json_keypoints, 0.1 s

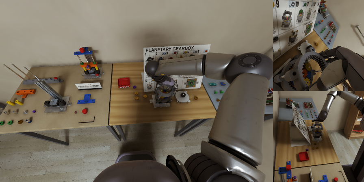R 475 -199 150, 0 0 -100, 0 -100 0, 81, tips 12 -13 102, 18 89 104, 3 89 105, -11 85 102. Base. Camera 122 -7 670, 55 -4 -83, -7 -100 0
{"arm": {"points": [475.0, -199.0, 270.1, 475.1, -149.2, 149.9, 474.9, -249.8, 150.3], "thumb": [11.8, -12.7, 101.6], "index": [18.1, 89.3, 104.2], "middle": [3.5, 88.6, 105.2], "ring": [-10.8, 85.2, 102.0]}, "base": [0.0, 0.0, 0.000]}

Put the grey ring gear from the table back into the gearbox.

{"arm": {"points": [472.2, -198.1, 264.1, 475.2, -153.7, 143.2, 475.0, -247.7, 145.2], "thumb": [10.3, 8.4, 104.7], "index": [16.8, 73.9, 107.6], "middle": [3.3, 81.0, 105.9], "ring": [-10.7, 80.3, 102.7]}, "base": [0.0, 0.0, -0.001]}
